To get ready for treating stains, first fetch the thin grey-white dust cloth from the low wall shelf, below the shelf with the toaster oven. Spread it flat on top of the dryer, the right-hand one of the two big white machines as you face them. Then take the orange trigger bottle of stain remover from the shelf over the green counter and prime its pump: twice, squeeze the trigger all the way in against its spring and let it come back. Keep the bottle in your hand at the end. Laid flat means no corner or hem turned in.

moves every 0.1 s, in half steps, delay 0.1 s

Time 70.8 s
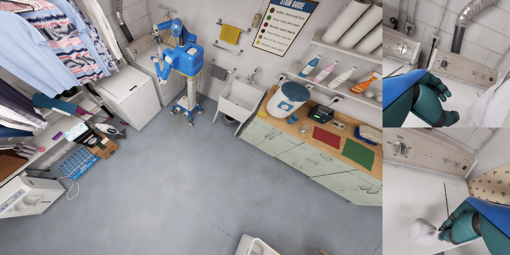C562 R376781772507594466481535592000t512540625i518548625m505547625e459717784 L364812733525547585596500472032t515477624i521429625m504430625e403819611

hold
Le470482487
Le442462472
Le425446465
Le428440470
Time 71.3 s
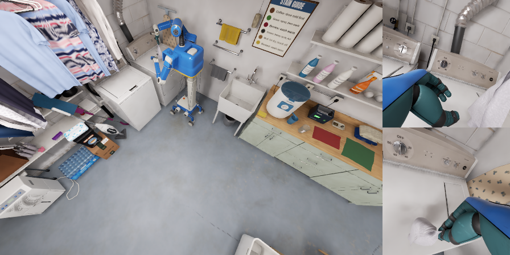C562 R376781772507594466481535592000t512540625i518548625m505547625e459717784 L364812733525547585596500472032t515477624i521429625m504430625e395814607

Le431436476
Le434434481
Le437434488
Le442434492
L502498500t500496500i500504500m500504500e452440498
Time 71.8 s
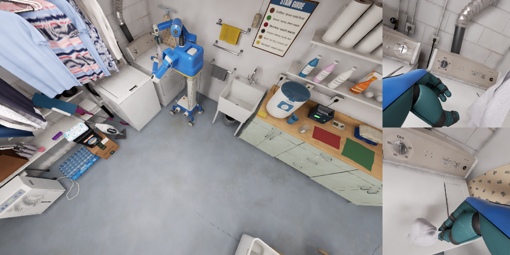C562 R376781772507594466481535592000t512540625i518548625m505547625e459717784 L364812733525547585596500472032t515477624i521429625m504430625e379798602

R502496500500506500500 L505502505502494500500t500494499i500504499m500502499e481478507
R504498501500512500500 L511506510506486501500t500497500i500503500m500503500
R504498499500520500500 L519510519510478500500t500494499i500504499m500502500
R506498499500524500500 L522512526512470500500t500500501i500501500
R506496499500528500500 L524516528512466500500t500495499i500503499
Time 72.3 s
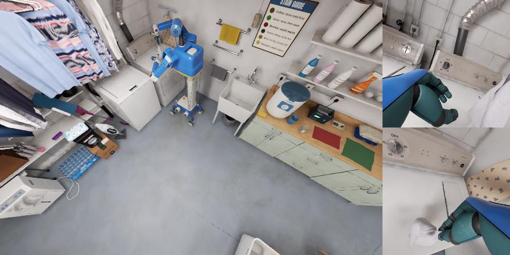C562 R376781772504594466490535593000t512540625i518548625m505547625e458717784 L365813735516543589598501482022t515471624i521435625m504433625e384805607

R506496501500528500500 L524516528514464500500t500502500i500499500e584582558
R504496501500530500500 L521516530514464500500t500502500i500499501
R504498501500530500500 L521516530514464500500
R504498499502528500500 L523516530514464500500
R504498499502526500500 L524516528512466500500e578536568
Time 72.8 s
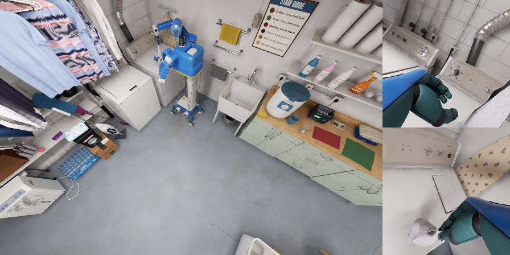C562 R376781772495594465513535593000t512540625i518548625m505547625e457717782 L369817743487532594599501513023t515472624i521434626m504434625e406822622

R504496499500522500500 L520512524510472502500e551520557
R502496498500516500500 L513508516508478501500e525508543
R500498498500510500500 L507504507
L502500502502496500500
hold
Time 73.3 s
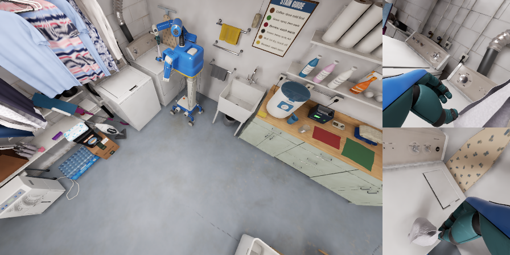C562 R376781773490594467527534590000t512540625i518548625m505547625e456717782 L371820748470526592595500531023t515472624i521434626m504434625e413825631

R503496496
hold
hold
hold
R500496498 L501496496
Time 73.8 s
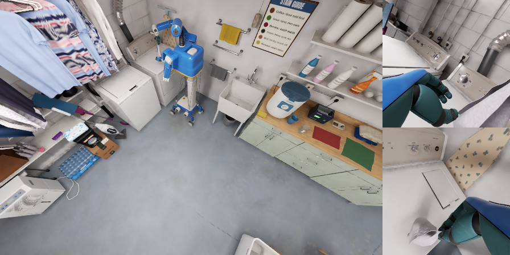C562 R376781772490594467527534590000t512540625i518548625m505547625e456717782 L371820748470526592595500531023t515472624i521434626m504434625e413825631

hold
hold
L501498496
hold
hold
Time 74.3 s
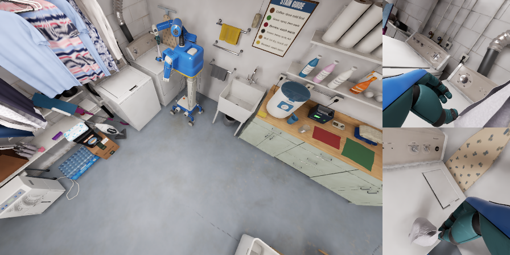C562 R376781772490594467527534590000t512540625i518548625m505547625e456717782 L371820747470526592595500531023t515472624i521434626m504434625e413825630

hold
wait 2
L496498512
L492500523
L486500536
L485504540
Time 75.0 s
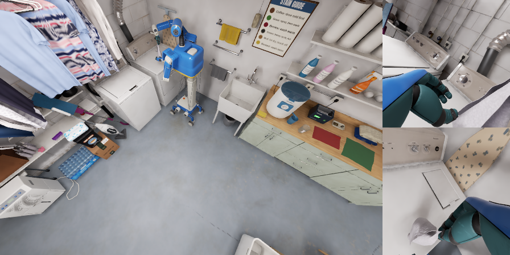C562 R376781772490594467527534590000t512540625i518548625m505547625e456717782 L370820750470526592595501531023t515472624i521434626m504434625e412824634

R500498498 L486504538
L489506531e489490533
L492502523e488490524
R503496496 L495502515
hold
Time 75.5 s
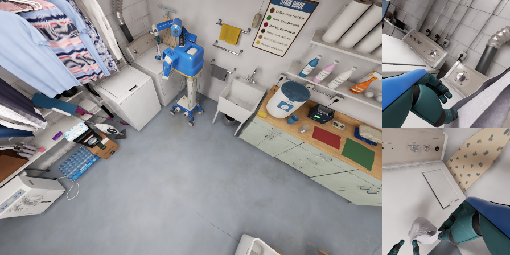C562 R376781772490594467527534590000t512540625i518548625m505547625e455717782 L366822759470526592595501531023t515472624i521434626m504434625e410823642

hold
hold
hold
hold
hold
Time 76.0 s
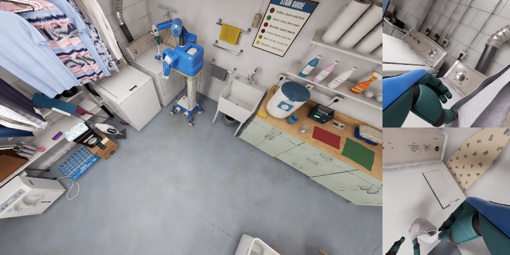C562 R376781772490594467527534590000t512540625i518548625m505547625e455717782 L366822760470526592595500531023t515472624i521434626m504434625e410822642

hold
hold
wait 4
L499498504t500495500i500506500m500504500
L497500508
Li500506499m500505500
